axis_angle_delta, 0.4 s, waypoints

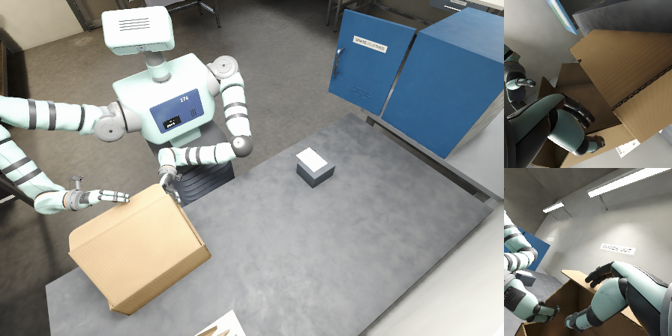R 294 -303 266, 23 72 -66, 61 42 67, 60, tips 13 3 105, 18 76 106, 3 76 105. L 341 -184 170, 98 14 -15, -16 98 -10, 25, tips 13 -18 105, 18 -56 105, 3 -56 105. Base. Camera 884 -138 925, -54 28 -79, 54 84 -7

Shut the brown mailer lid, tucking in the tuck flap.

right position: 0.0 0.0 0.0; gripper: 6.0; thumb: 0.0 0.0 0.0; index: 0.0 0.1 0.0; middle: 0.0 -0.2 -0.1
left position: 0.0 0.2 -0.1; gripper: 3.1; thumb: -0.1 0.2 0.0; index: 0.0 -0.6 0.0; middle: 0.0 -0.5 0.0
base: 0.0 0.0 0.0
